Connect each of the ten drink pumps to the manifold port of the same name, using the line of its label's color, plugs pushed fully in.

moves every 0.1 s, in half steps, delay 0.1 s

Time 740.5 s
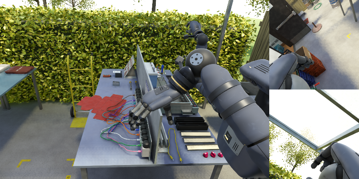C527 R599542593485531594497405531010t515529624i515565626m507543574r490540566l479540559e624629539 L518583357500600500600500507096t515512623i521394624m504394625r487393622l472396602e582574300

Rt500471501i505531501m498524542
Rt500466499i505530499m499547547
Rt500472496i507524496m501556531
Rt500485497i505512497m502541511
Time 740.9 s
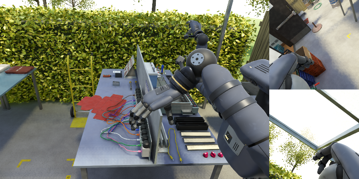C527 R600542593485531594497405531060t515503626i518593627m504563615r490540566l479540559e624629539 L519583357500600500600500507096t515512623i521394624m504394625r487393622l472396602e582574300

Rt500494498m502522500
hold
R502502498t500505501i501497500m500498499
R500526498496500499500t500514502i500488501m500489500
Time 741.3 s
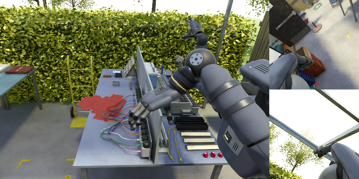C527 R600542593485531594497405531096t515488623i523605625m507605626r490540566l479540559e624629539 L518583357500600500600500507096t515512623i521394624m504394625r487393622l472396602e582574300

R498556498492500499500t500516501i500487500m500488500
R499582496488498500500t500513500i500488500m500488500
R499598496486498500500t500509500i500489500m500488500
R499602496486498498500t500513500i500487500m500488500e524572480
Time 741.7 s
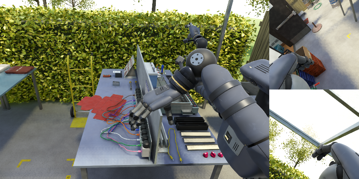C527 R600554592484536592497407536073t515504625i523591625m506593625r490540566l479540559e626637538 L518583357500600500600500507096t515512623i521394624m504394625r487393622l472396602e582574300

R499604494484498497500t500514500i500488500m500488500e526570476
R501604492484500499500i500488500m500488500e523568472
R499602492484500499500t500509500i500488500m500488500e522570467
R497602493484498497500t500508500i500495500m500489500
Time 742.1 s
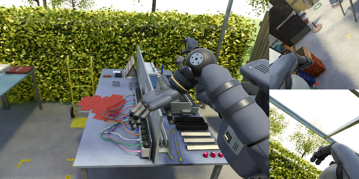C527 R599578590484546587496411546044t515518625i523576625m506578625r490540566l479540559e631654533 L518583358500600500600500507096t515512623i521394624m504394625r487393622l472396602e582574300

R497604495484498497500t500502500i500495500m500495500
R499604496484498499500t500503500m500497500
R499604494484498499500t500502499m500498499e523562451
R499602494484498497500t501509498i500495499m500495498r500501498l500500499e525558448
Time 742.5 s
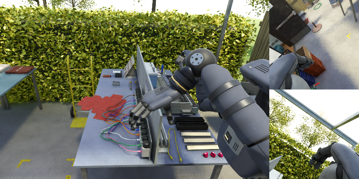C527 R599601589484556581494417556030t515523625i523568626m506569625r490540566l479540559e635669523 L518583357500600500600500507096t515512623i521394624m504394625r487393622l472396602e582574300

R501602494484498497500t500502500i500499500m500499500r500501500l500499500e520556445
R499604494486500500500t500505499i500497499m500498499r500500499l500500499e516554442
R499604494486500500500t500497501i500502500m500502501r500500501l500500501e517550440
R499602496484498497500e515542438
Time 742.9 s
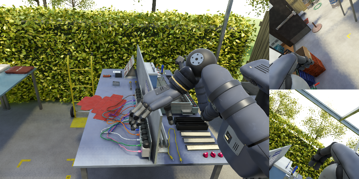C527 R599625587484565574492424565022t515528624i523565625m506566625r490541565l478539559e640682511 L518583357500600500600500507096t515512623i521394624m504394625r487393622l472396602e582575300

R499604496484498497500t500497501r500500501e513538437
R499606496484498497500e513534439
R499604496484498497500l501500500e514528444
R499602496482498497500
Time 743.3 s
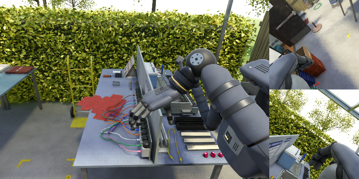C527 R598649586484574566490432573025t515526624i523567625m506567625r490540566l478539560e643691497 L518583357500600500600500507096t515512623i521394624m504394625r487393622l472396602e582574300

R498604498479496494500
R498604500479496494500
R498604500479496494500
R498604500477496492500
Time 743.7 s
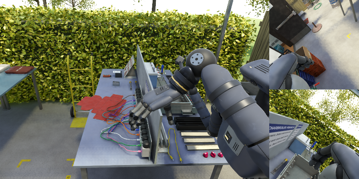C527 R598672585486583554486444582026t515526625i523567625m506567625r490540566l479539559e645695487 L518583357500600500600500507096t515512623i521394624m504394625r487393622l472396602e582574300

R498604500477496492500e514502488
R498602500477494494500e514500492
R498604500477494494500e505500495
R500604502477496492500
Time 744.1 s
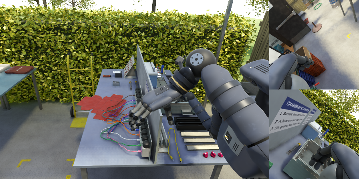C527 R598696584489592538480461590026t515526625i523567625m506567625r490540566l479539559e648696483 L518583357500600500600500507096t515512623i521394624m504394625r487393622l472396602e582575300

R498604502477496492500
R496600501479496494500
R498596500481496495500
R498590500483496495500
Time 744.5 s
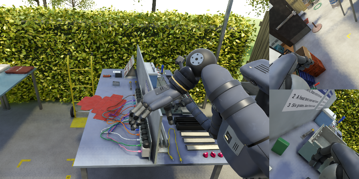C527 R597720584494598521475478594026t515526625i523567625m506567625r490540566l479539559e647696484 L518583357500600500600500507096t515512623i521394624m504394625r487393622l472396602e582574300

R498584502485496495500
R498578502489496496500
R498570502490496496500
R498566500490496496500
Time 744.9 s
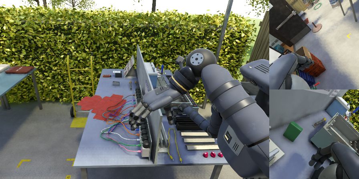C527 R597737583497599510472490595026t515526625i523567625m506567625r490540566l479539559e645695486 L518583357500600500600500507096t515512623i521394624m504394625r487393622l472396602e582574300

R500558502492498499500
R500534502496500499500
hold
hold
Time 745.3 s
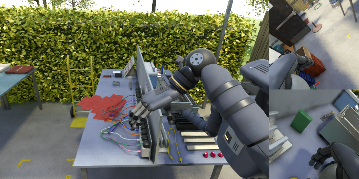C527 R597751584499600503470497595026t515526625i523567625m506567625r490540566l479539559e642695489 L518583358500600500600500507096t515512623i521394624m504394625r487393622l472396602e582574300

R500498498
hold
hold
R500520498498504502500t500505500i500496500m500495500
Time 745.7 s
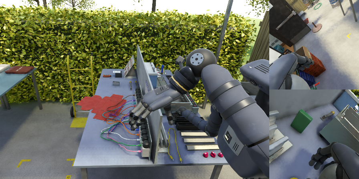C527 R597751583499600503470496595026t515526625i523567625m506567625r490540566l479539559e642695488 L518583357500600500600500507096t515512623i521394624m504394625r487393622l472396602e582574300

R500540498498510502500
R503546496498514502500m500496500
R503546496497514504500t500504499i500499500
R503544496499510504500t500509498i500497500m500497499r500500498l500500498
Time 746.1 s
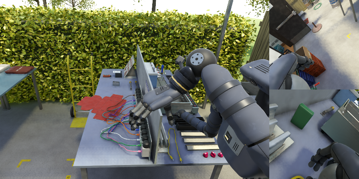C527 R597758583498600502476498597017t515531625i523563625m506562625r490540566l479539559e639696488 L518583357500600500600500507096t515512623i521394624m504394625r487393622l472396602e582574300

R502538498500508502500t499500500i500499500m499500500r500499500l500499500
R502532498m500501500r500500501
R500524500500502500500t500495501r500500501l500500501
R500512500
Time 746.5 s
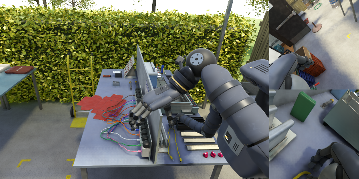C527 R597767582496600501482498598013t515533624i523562625m506562625r490540566l479539559e635696488 L518583357500600500600500507096t515512623i521394624m504394625r487393622l472396602e582574300

hold
R500506498
hold
Rt501503500i500497500m500496500
Rt501504500i500496500m500495500
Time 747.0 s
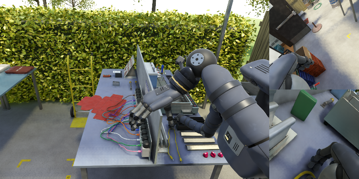C527 R597768582496600501483498598015t514532624i524562625m506563625r490540566l478539559e634696488 L518583357500600500600500507096t515512623i521394624m504394625r487393622l472396602e582574300

hold
Rt501505500i500496500m500495500
Ri500496500m500495500
Rt500505500i500496500m500495500
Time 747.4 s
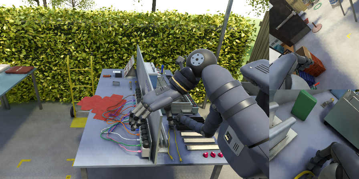C527 R597768582496600501483498598007t515535624i524557625m506557625r490540566l478539559e634696488 L518583357500600500600500507096t515512623i521394624m504394625r487393622l472396602e582574300

Rt500505500i500496500m500495500
Rt500505500i500496500m500495500
Rt500506500i500495500m500495500
Rt500508500i500495500m500494500
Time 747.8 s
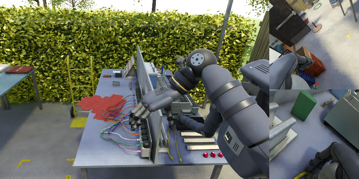C527 R597767582496600501483498598000t515537625i524553625m507552626r490540566l478539559e634696488 L518583357500600500600500507096t515512623i521394624m504394625r487393622l472396602e582574300

Rt500509499i500495499
Rt500509497i499497499m499496498
Rt501520494i498492497m498490495r500500498l501500498
Rt502528490i496489496m498486493r500500497
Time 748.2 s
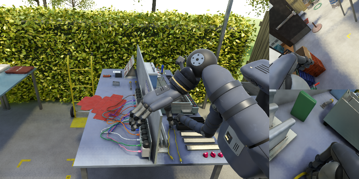C527 R597767582496600502482498598000t515538626i524549625m507551627r490540566l478539559e634696488 L519583357500600500600500507096t515512623i521394624m504394625r487393622l472396602e582574300

Rt503530489i496488495m499485492l501500497
Rr500500497
Rr500500497l501500497
R504510499l500500498
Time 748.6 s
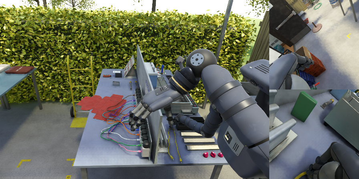C527 R597767582496600502482497598000t513541626i522545624m504550627r490540563l479539557e634696488 L518583357500600500600500507096t515512623i521394624m504394625r487393622l472396602e582574300

R504506499t504522492i499497498m501490493r500500499l500500499
R504500499t503506497i502507502m501500497r500500502l500500502
R504498501492504490500t502491499i502515502m502510498r500499503l500500503
R504498501485510481500t502490499i502516502m501512499r500500502l500500504
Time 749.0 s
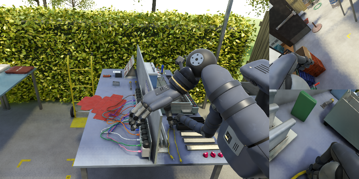C527 R597767582497600500483499599000t513541625i523546624m505552626r490540562l479539556e634696488 L518583357500600500600500507096t515512623i521394624m504394625r487393622l472396602e582574300

R502500500489510484500t502489499i501517501m501511500r500500502
R500502500495504493500t500495500i500515499m500505500r500500502
R500506500i500512499r500500502
R502508502i500509499m500499500
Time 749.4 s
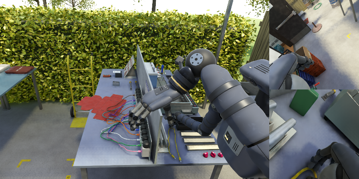C527 R598767582506600494488507599017t515531624i523564625m506563625r490539565l479539559e630696490 L518583357500600500600500507096t515512623i521394624m504394625r487393622l472396602e582574300

R502508500i500499501r500501501
Ri500495502
Ri500494501
Ri500495500
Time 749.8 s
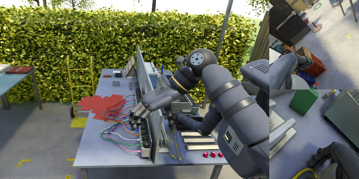C527 R598767583506600494488506599018t515531625i523567625m506561625r490540566l479539559e630695491 L518583357500600500600500507096t515512623i521394624m504394625r487393622l472396602e582574300

Rt500503500i500496500m500499501
Rt500506500i500495500m500496501
Ri500495500
Rt500506500i500494500m500495501
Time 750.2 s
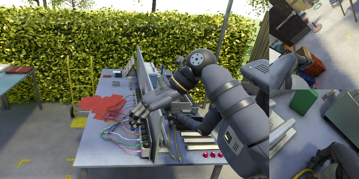C527 R598767583506600494488506599010t515535625i523560626m506559625r490540566l479539559e630695491 L518583357500600500600500507096t515512623i521394624m504394625r487393622l472396602e582574300

Rt500506500i500494500m500495500
Rt500506500i500494500m500495500
Rt500506500i500494500m500495500
Rt500506499i500494499m500495500
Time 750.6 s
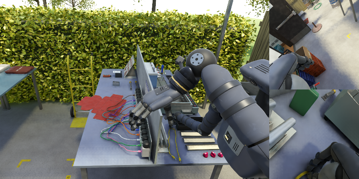C527 R598767583506600494488506599000t515541625i524553626m506553625r490540566l479539559e630695491 L518583357500600500600500507096t515512623i521394624m504394625r487393622l472396602e582574300

Rt500506499i500494498m500495500
Rm500494500
Rt501508497i499496499m500497498
Rt501515494i498494498m499494496r500500497l500500498
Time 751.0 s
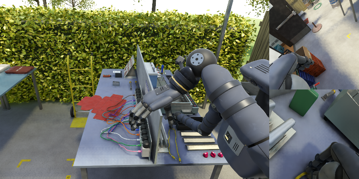C527 R598767583506600494488506599000t515541626i525550625m507551626r490540566l479539559e630695491 L518583357500600500600500507096t515512623i521394624m504394625r487393622l472396602e582574300

Rt502521492i497491497m499492495l501500497
Rm499491495l501500498
R501498496502500502500t502514495i498495498m499495497
R503486496505500507500t501501498i500504500m499503498r500500501l500500502
